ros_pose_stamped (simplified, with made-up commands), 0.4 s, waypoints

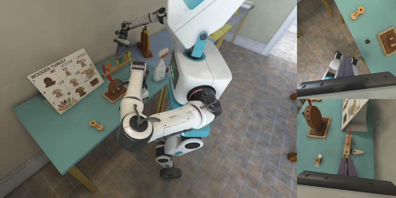R 510 -479 100, 29 41 -87, 77 -64 -4, 4. L 317 84 182, 0 0 -100, 50 -87 0, 0. Base. Camera 306 578 820, -6 -65 -75, -100 1 7
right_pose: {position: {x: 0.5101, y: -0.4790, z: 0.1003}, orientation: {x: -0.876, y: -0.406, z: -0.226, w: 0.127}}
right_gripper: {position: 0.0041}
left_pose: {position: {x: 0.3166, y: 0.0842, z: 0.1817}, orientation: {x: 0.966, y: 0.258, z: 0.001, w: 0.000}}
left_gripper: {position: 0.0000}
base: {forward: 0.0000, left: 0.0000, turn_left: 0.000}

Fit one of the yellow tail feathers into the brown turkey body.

right_pose: {position: {x: 0.4986, y: -0.4363, z: 0.1452}, orientation: {x: -0.893, y: -0.407, z: -0.182, w: 0.069}}
right_gripper: {position: 0.0001}
left_gripper: {position: 0.0004}
